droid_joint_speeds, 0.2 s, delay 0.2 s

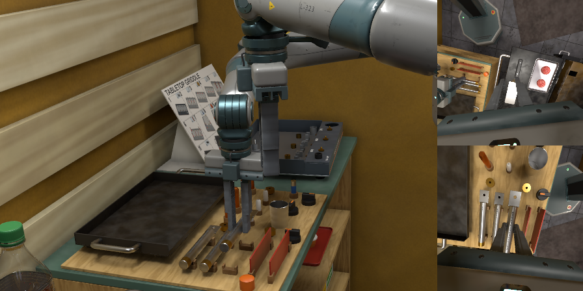R joints 84 13 -98 93 -97 81 -167, 585 23 947, 1 0 -100, -93 38 -1, 21. L joints 112 56 -96 110 106 -98 54, 543 330 1198, 0 0 -100, 0 100 0, 28. Torso joints 795. Base. Camera 629 1234 1528, -1 -95 -31, -100 3 -6

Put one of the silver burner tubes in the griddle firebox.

[0.09, 0.64, -0.08, 0.57, -0.01, -0.05, 0.80, 1.00, 0.04, 0.01, -0.08, 0.01, 0.00, 0.05, -0.02, 0.78, 0.011, 0.000, 0.000, 0.00]
